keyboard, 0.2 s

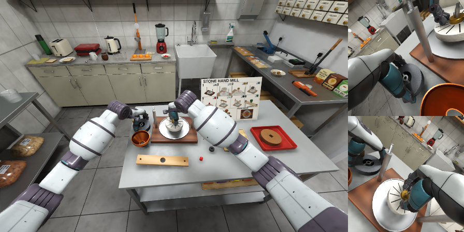R 1 585 573, 0 100 -1, -28 0 96, 39, tips 22 28 153, 33 87 155, 9 87 154. L -222 656 598, 0 100 0, -31 0 -95, 106, tips 21 4 154, 33 -123 155, 9 -122 155. Base. Head 1 44. Camera 687, 0 69 72, 100 0 0

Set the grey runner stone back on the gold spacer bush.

R> r12 x1 L> r12 x15
